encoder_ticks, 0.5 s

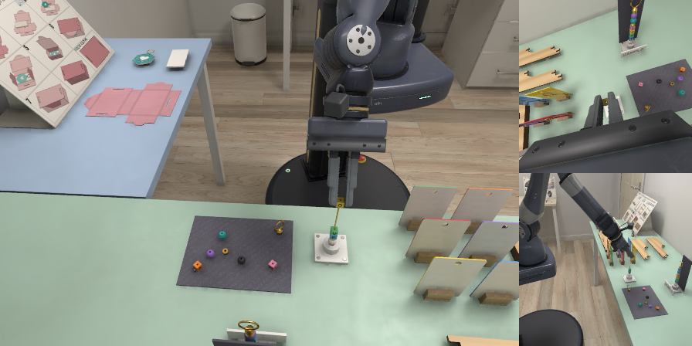R joints 35 33 104 63 13 102, 503 -253 151, 59 -17 -79, -27 -96 0, 12. Torso joints 480. Camera 819 -419 566, -69 9 -72, 18 98 -4
2443,2426,3237,2761,2195,3213,12,480

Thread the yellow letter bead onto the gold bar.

2443,2472,3242,2989,2179,2980,9,480
